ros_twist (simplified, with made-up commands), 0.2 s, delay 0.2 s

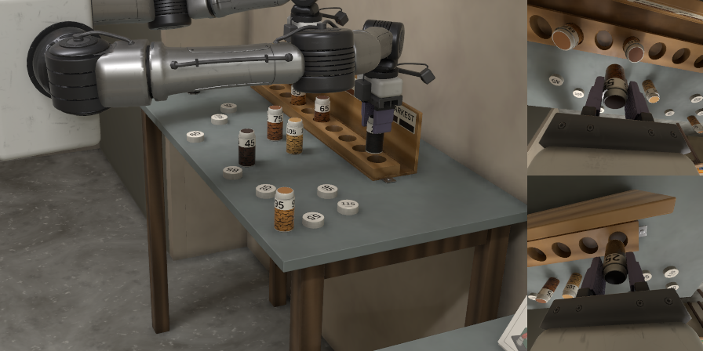R 652 -167 925, 0 1 -100, -8 -100 -1, 34. L 646 111 973, -1 0 -100, -9 -100 0, 34. Base. Camera -304 -1460 1518, 43 80 -41, 88 -47 1

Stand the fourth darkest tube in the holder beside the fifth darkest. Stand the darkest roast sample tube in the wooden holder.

right_twist: {linear: {x: 0.002, y: 0.000, z: 0.000}, angular: {x: 0.00, y: 0.00, z: 0.00}}
right_gripper: {position: 0.027}
left_twist: {linear: {x: 0.043, y: -0.154, z: -0.055}, angular: {x: 0.00, y: 0.00, z: 0.00}}
left_gripper: {position: 0.027}
cmd_vel: {linear: {x: 0.000, y: 0.000}, angular: {z: 0.00}}
